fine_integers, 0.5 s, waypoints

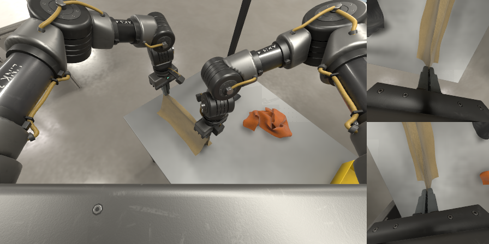R 387 -92 157, 1 1 -100, 63 -78 0, 2. L 592 77 158, 1 0 -100, -64 77 -1, 2. Base. Head 0 61. Camera 116 0 741, 48 0 -87, 0 -100 0
38662,-9179,15735,-29568,-10519,-151,249,59182,7715,15781,-10578,29517,-60,245,0,0,0,9,10648

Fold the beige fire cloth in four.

38620,-9139,20267,-29575,-10523,-102,0,59176,7718,20255,-10583,29538,-30,0,-18,0,-1,6,10649
